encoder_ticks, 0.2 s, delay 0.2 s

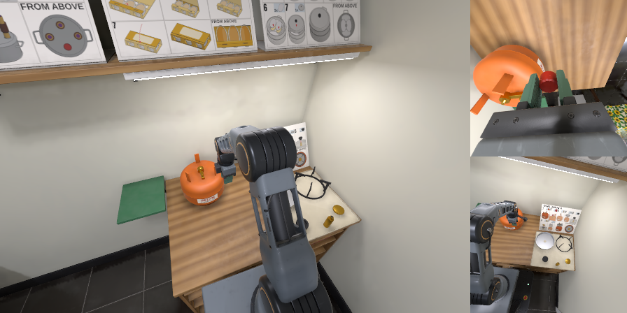R joints -2 31 97 0 51 88, 540 14 247, 1 0 -100, -100 -6 -1, 29. Torso joints 586. Base. Camera 20 141 842, 72 -23 -66, -31 -95 0
2029,2406,3156,2047,2626,3054,29,586,0,0,2048

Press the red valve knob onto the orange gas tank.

1944,2526,2934,2052,2725,3131,17,586,0,0,2048
